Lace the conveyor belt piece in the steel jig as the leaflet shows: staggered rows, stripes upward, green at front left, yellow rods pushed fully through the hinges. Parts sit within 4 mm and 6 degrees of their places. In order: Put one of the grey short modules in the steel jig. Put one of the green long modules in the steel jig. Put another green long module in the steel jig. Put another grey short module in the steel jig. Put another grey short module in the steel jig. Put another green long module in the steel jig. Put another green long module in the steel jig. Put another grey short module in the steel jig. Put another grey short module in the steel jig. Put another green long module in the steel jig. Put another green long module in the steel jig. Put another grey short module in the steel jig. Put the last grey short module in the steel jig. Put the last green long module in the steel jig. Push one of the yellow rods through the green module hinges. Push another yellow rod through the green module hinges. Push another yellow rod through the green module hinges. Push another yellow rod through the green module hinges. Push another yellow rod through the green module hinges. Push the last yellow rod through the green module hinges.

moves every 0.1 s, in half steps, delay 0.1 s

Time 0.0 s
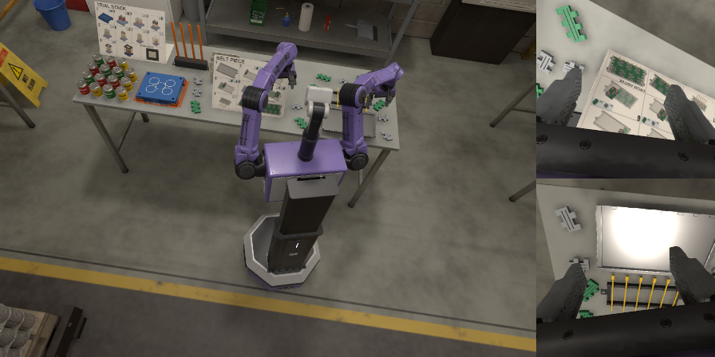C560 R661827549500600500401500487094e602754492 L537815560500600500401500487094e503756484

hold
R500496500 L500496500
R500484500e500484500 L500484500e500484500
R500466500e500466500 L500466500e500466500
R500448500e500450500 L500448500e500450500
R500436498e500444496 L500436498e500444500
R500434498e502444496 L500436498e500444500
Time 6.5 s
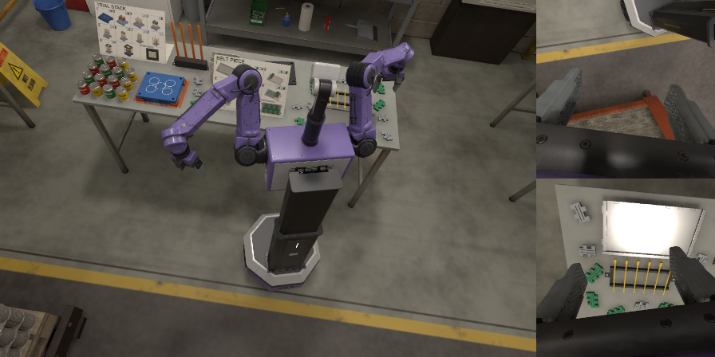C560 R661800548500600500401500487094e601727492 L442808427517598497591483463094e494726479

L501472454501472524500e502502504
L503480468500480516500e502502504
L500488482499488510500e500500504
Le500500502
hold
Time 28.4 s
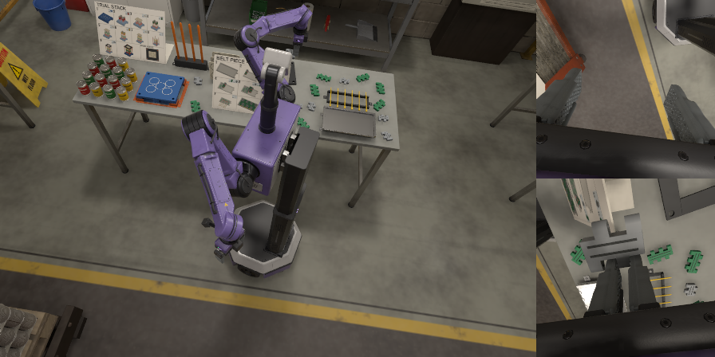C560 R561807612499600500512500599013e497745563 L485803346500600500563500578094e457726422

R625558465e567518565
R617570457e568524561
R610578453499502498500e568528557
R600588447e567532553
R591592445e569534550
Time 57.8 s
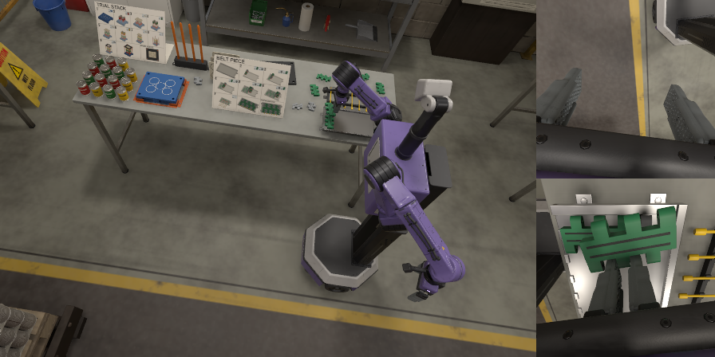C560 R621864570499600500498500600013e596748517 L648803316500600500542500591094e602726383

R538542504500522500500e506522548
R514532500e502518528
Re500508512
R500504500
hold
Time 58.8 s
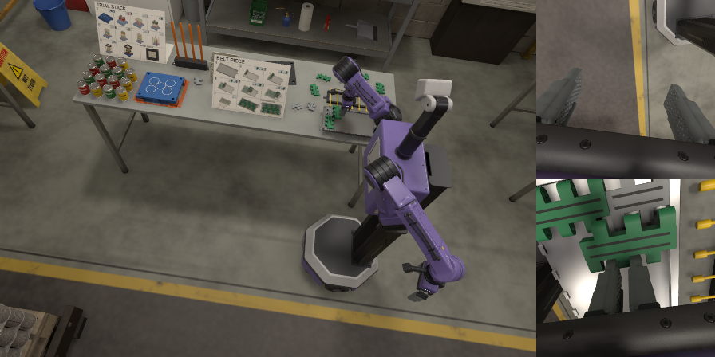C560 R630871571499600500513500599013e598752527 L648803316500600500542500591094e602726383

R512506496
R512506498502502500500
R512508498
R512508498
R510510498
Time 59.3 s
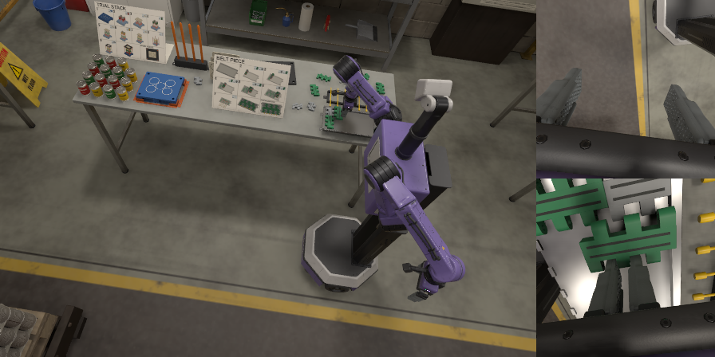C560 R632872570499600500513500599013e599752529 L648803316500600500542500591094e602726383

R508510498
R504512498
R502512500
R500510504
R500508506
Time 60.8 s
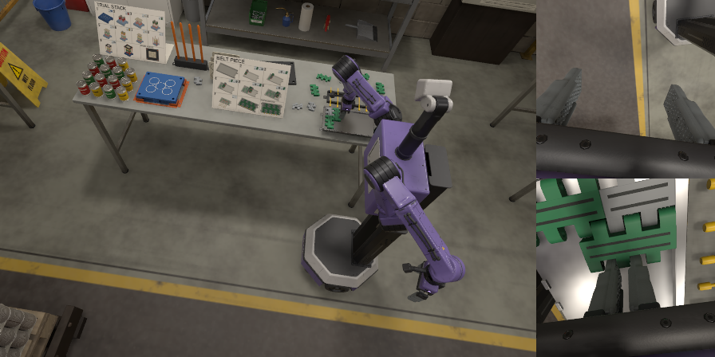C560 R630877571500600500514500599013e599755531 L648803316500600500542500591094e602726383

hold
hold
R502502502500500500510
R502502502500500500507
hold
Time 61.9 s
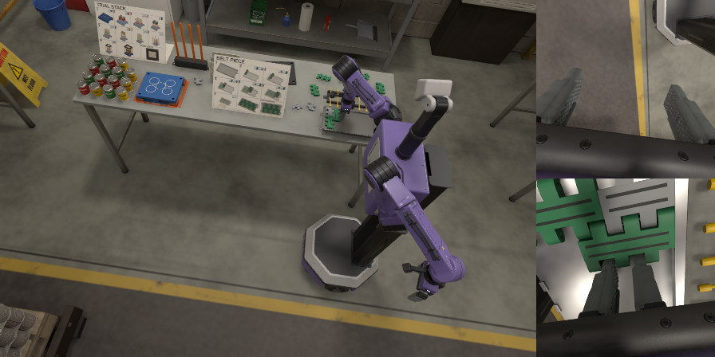C560 R630877571500600500513500599020e599755532 L648803316500600500542500591094e602726383

R486432506500470496500
R472446512500460494500
R456466520500454492500
R446482524500452492500
R442492526502452494500
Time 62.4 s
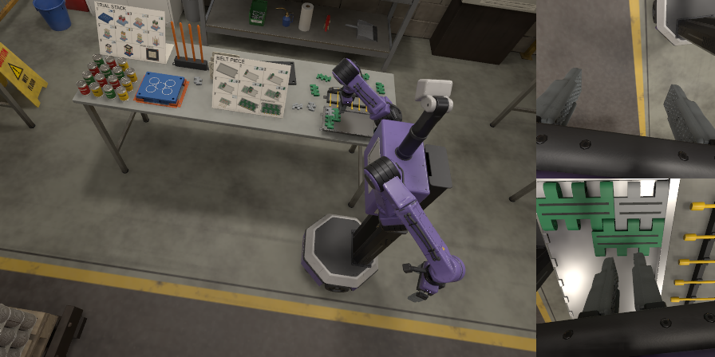C560 R625864573503600501489500599020e596751519 L648803316500600500542500591094e602726383

R436496528502452494500e480518476
R432498530502452494500e478524478
R426498532502452494500
R426500532502454494500
R424500534504454494500
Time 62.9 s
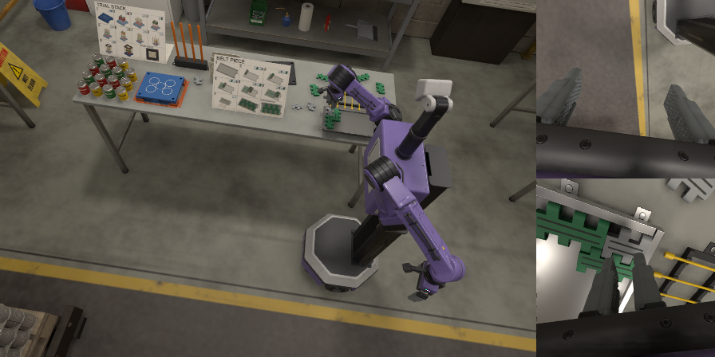C560 R613864579507600504458500591020e592754516 L648803316500600500542500591094e602726383

R426500534504452494500
R426500534504452496500e486524492
R426500534506452496500
R424500534506454498500
R424500534506454496500
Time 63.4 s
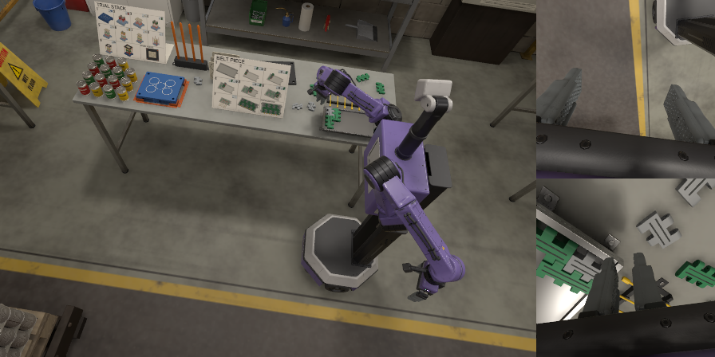C560 R595864587509599510427500569020e589760514 L648803316500600500542500591094e602727383

R428502532506454496500
R434506530506452496500
R440512528506452498500e492522506
R446518524506452498500e492524508
R456530520506454498500e492528510
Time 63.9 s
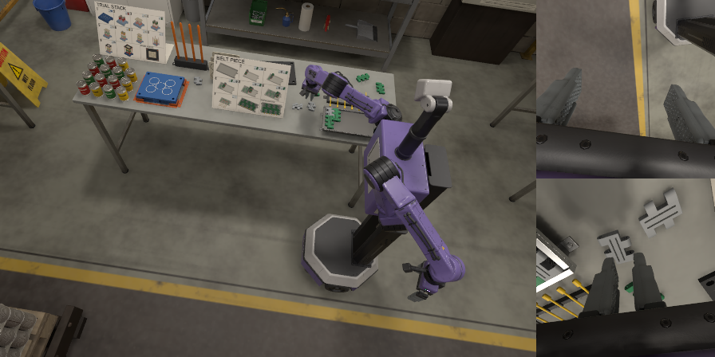C560 R582865593508598516410500543020e587764515 L648803316500600500542500591094e602726383

R464540516506458498500
R478542512506466500500
R488538506504474500500
R496524502
hold
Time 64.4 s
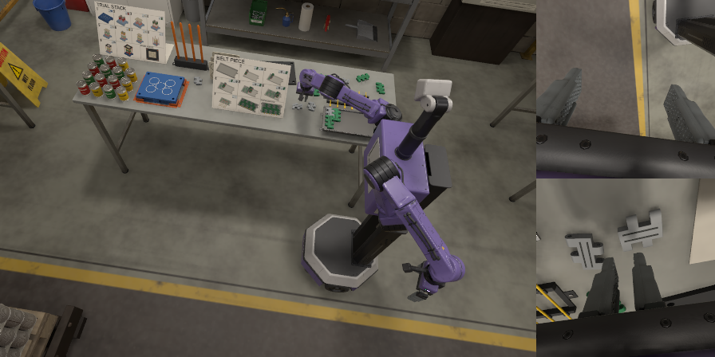C560 R575873596503598522401500514020e586770518 L648803316500600500542500591094e602726383

hold
hold
R502514514500498500500
R504530526
R506542536
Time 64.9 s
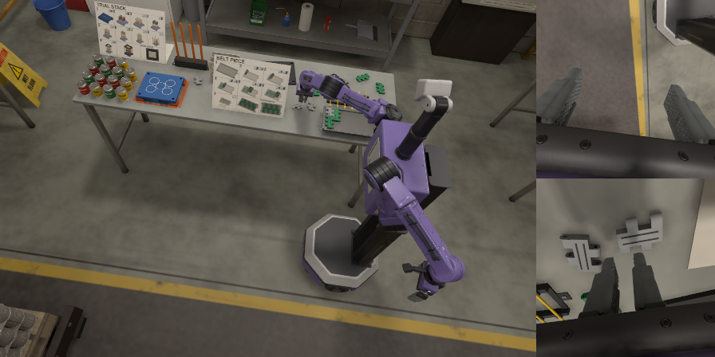C560 R575874597503598522401500512020e586770519 L648803316500600500542500591094e602726383

R506544534
R504542526
R502538514
R502534504
R502530500
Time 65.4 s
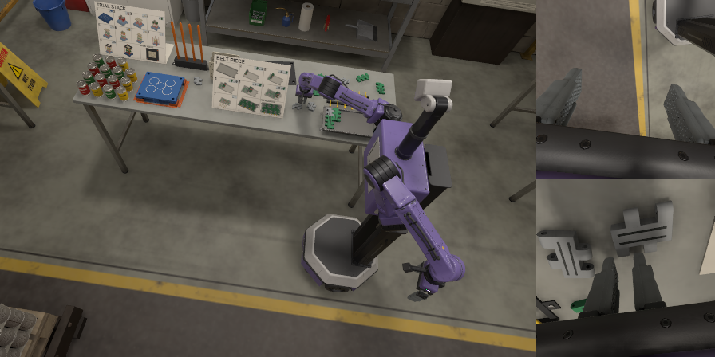C560 R576884603503598521401500512020e587779526 L648803316500600500542500591094e602726383

R500520500
Re498510498
R500504500
hold
hold
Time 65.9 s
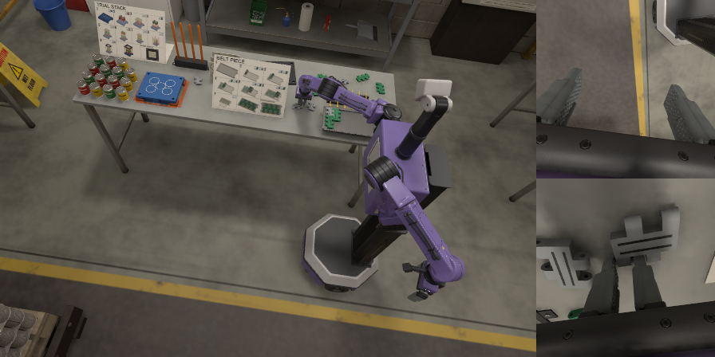C560 R576887603503598522401500512020e587781527 L648803316500600500542500591094e602726383

R500500500500500500480
hold
hold
hold
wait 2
R500476500
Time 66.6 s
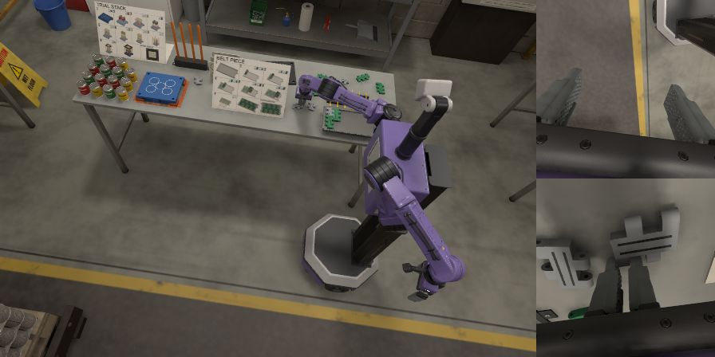C560 R576887603503598522401500512013e587781527 L648803316500600500542500591094e602726383

R500452500500504500500
R500424500500516500500
R504412498500530500500
R514410486500540500500e496454460
R526418476500546500500e494458452
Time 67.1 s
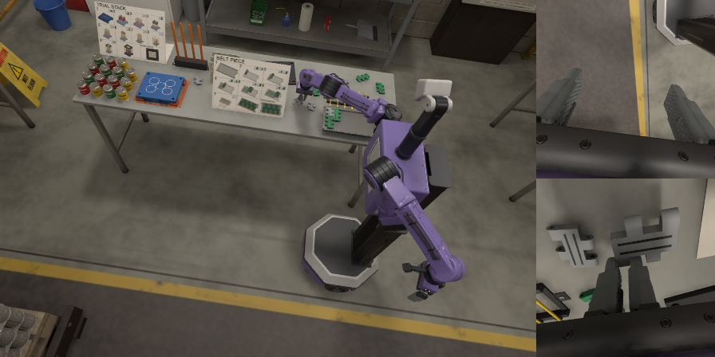C560 R577873602505598521403500525013e587772522 L648803316500600500542500591094e602726383

R536438464500548500500
R542458456500548500500
R552476446500548500500
R558486440500548500500
R566492432498548498500
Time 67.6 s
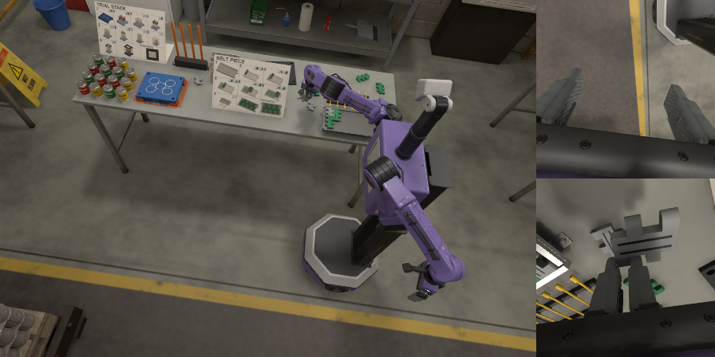C560 R585864594511598519416499554013e586766514 L648803316500600500542500591094e602726383

R570496428498548498500
R572498424498548498500e500482452
R572500422500548500500e502482452
R572500422500548500500e504482454
R574500420498548500500e506480458
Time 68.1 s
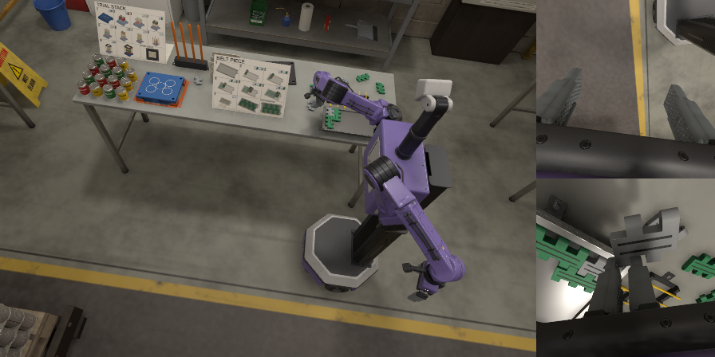C560 R599863579517598514440499580013e586761504 L648803316500600500542500591094e602726383

R574498422498548500500
R574498422498548500500
R572500424498548498500
R568502426500548498500e518468486
R562504432500546498500
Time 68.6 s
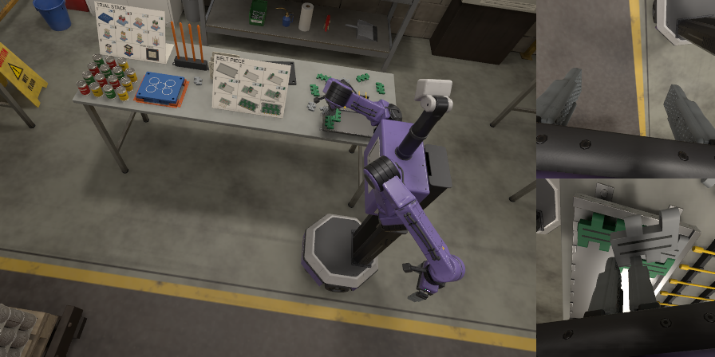C560 R614863563521598507471499596013e588756496 L648803316500600500542500591094e602726383

R556508438500546500500
R552518442498544500500
R546530448498542500500
R532536464498534500500
R518538480500526500500
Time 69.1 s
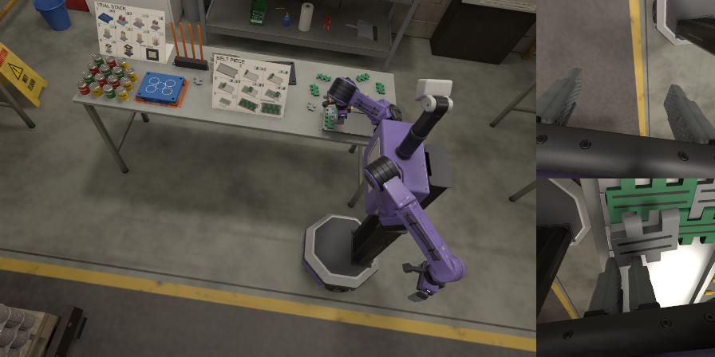C560 R626866550522598499503500600013e590752496 L648803316500600500542500591094e602726383

R508526492500516500500
hold
hold
hold
hold
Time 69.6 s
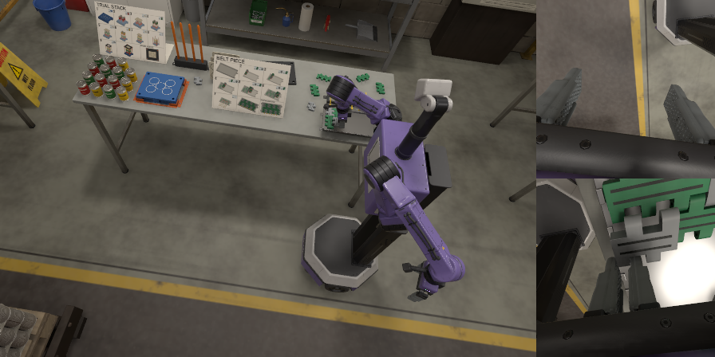C560 R627870548522598497513500599013e590754501 L648803316500600500542500591094e602726383

R504502500
R508504500
R512506498e498508506
R512508498
R512508498
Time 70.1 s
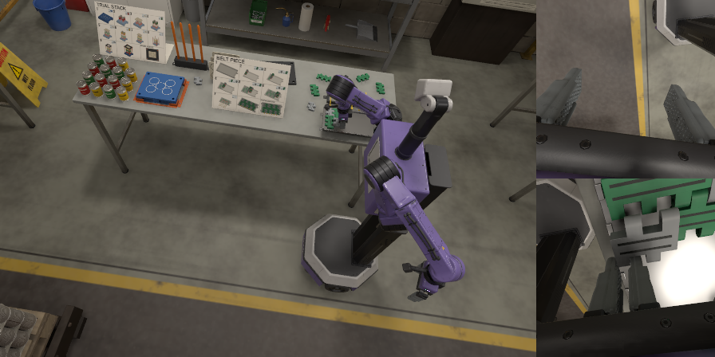C560 R629871548522598497513500599013e589754502 L648803316500600500542500591094e602726383

R512506498500498500500
R510508498
R508512500
R506514500
R502514500
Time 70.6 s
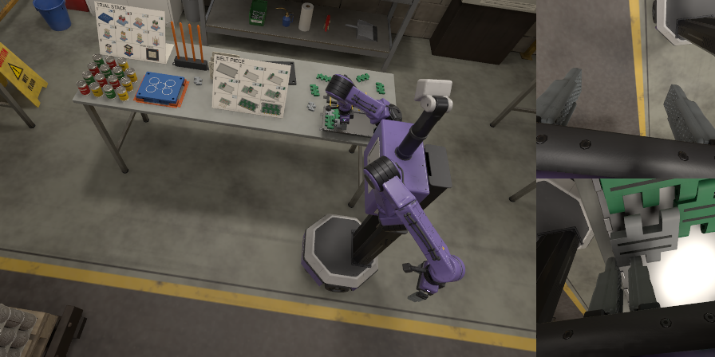C560 R631873548522598497512500599013e589755504 L648803316500600500542500591094e602726383

R500510502
R500508504
R496504504
R492502504
R488502502
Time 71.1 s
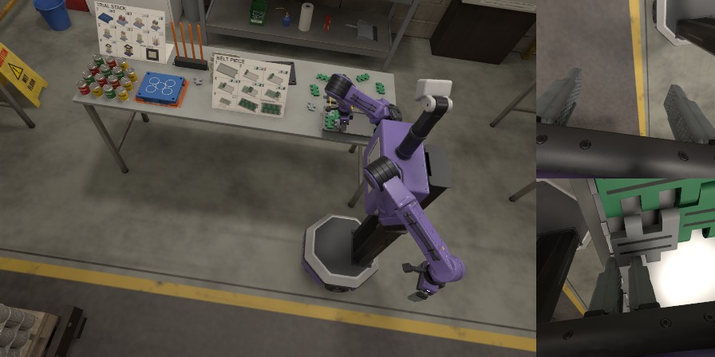C560 R631875548522598497512500599013e589756506 L648803316500600500542500591094e602726383

R486502502
R486504502
R488506502
R492508502
R496508500
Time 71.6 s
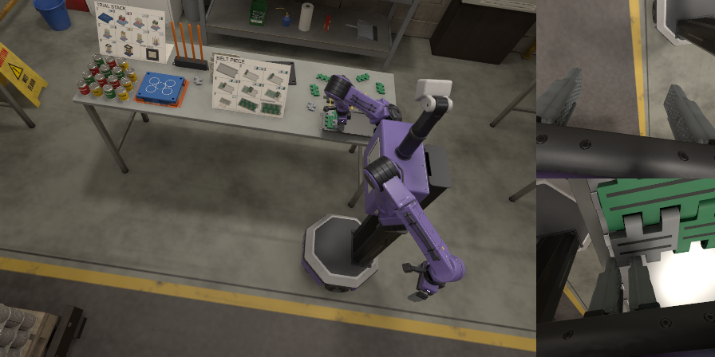C560 R628876549522598497512500599013e588757505 L648803316500600500542500591094e602726383

hold
R500504500
hold
hold
hold
R500500500500500500510
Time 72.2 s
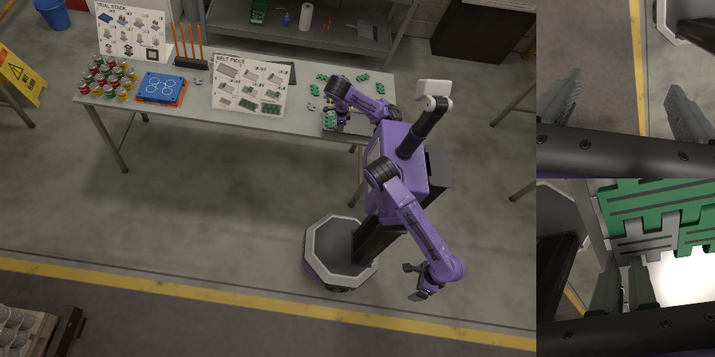C560 R628877549522598497512500599013e588758506 L648803316500600500542500591094e602726383

R500500500500500500506
hold
hold
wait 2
R500476500500502500500
R502452502500504500500e510474468
